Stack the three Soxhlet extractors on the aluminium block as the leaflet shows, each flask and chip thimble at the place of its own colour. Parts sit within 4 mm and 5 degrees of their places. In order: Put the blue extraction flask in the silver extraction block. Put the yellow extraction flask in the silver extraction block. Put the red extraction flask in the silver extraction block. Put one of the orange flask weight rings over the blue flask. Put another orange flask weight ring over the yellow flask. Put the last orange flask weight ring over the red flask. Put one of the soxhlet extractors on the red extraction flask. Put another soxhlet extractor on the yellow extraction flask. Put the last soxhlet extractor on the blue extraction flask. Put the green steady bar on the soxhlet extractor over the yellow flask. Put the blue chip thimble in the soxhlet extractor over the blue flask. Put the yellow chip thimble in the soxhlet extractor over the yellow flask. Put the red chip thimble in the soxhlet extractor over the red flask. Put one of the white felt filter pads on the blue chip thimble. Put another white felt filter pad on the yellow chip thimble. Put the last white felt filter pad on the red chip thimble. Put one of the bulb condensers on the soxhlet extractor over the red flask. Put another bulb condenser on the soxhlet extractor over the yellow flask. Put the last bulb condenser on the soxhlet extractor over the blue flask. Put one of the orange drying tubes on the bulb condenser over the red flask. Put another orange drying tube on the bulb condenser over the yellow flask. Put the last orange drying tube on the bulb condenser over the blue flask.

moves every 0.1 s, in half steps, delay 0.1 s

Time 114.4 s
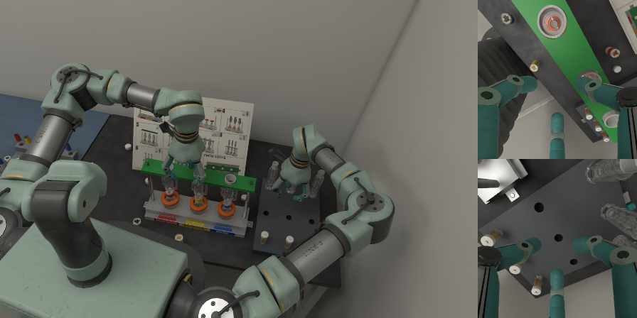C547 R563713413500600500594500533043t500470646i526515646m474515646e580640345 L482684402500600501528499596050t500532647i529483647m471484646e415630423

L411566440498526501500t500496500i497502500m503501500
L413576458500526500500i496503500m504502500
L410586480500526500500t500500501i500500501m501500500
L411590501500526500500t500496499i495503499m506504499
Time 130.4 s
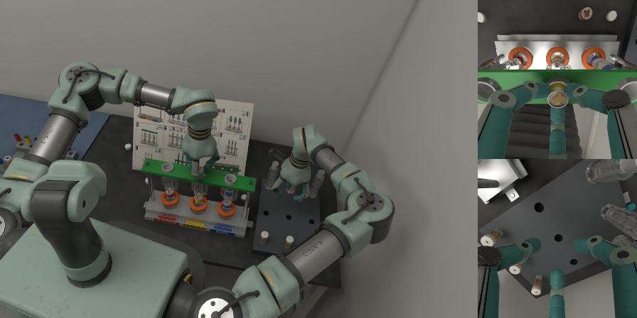C547 R563713413500600500594500533043t500470646i526515646m474515646e580640345 L491689413500600500594500533019t500519646i516492646m486492646e421627421

Lt500501500i501499500m499499500
L497494499t500503500i502499500m498499500
L497482499t500504500i503498500m497498500
L497468499t500506500i505497500m494497500
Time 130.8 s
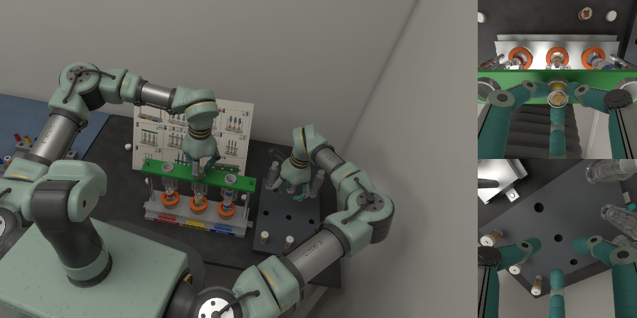C547 R563713413500600500594500533043t500470646i526515646m474515646e580640345 L491688413500600500594500533024t500521646i518490646m484491646e421627421

L499460503t500504500m494497500
L502462511i503498500m496497500
L511474529
L519488549
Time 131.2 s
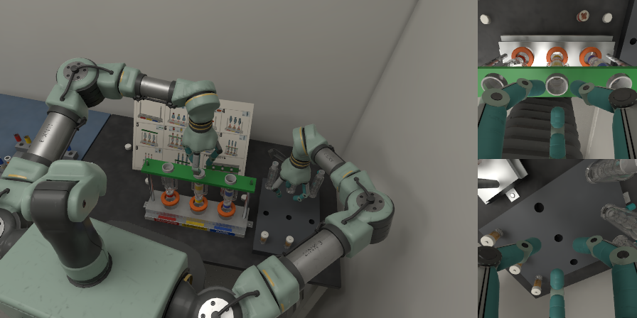C547 R563713413500600500594500533043t500470646i526515646m474515646e580640345 L492683414500600500594500533035t500526646i522488646m478488646e421624420

L530510571i501499500
L538532585m499500500
L540558588
L542576582
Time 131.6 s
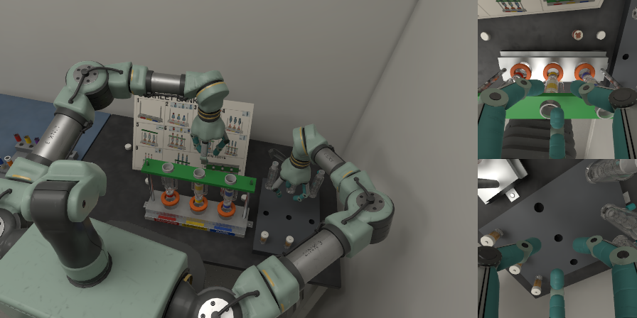C547 R563713413500600500594500533043t500470646i526515646m474515646e580640345 L498685427500600500594500533036t500526646i523487646m477487646e426625419

L538594566
L538604550
L537612526
L536614506
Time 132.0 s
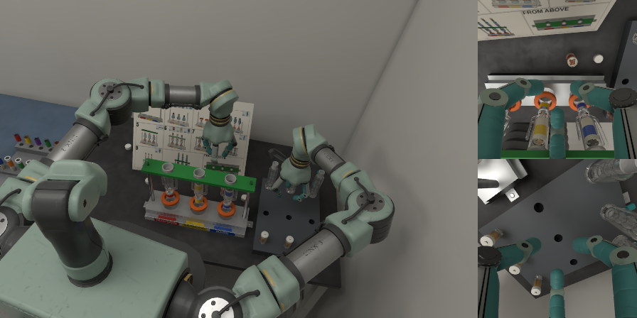C547 R563713413500600500594500533043t500470646i526515646m474515646e580640345 L505702438500600499594500533037t500526646i523487646m477487646e436636418

L535610488
L530600479
L522580479
L513560483
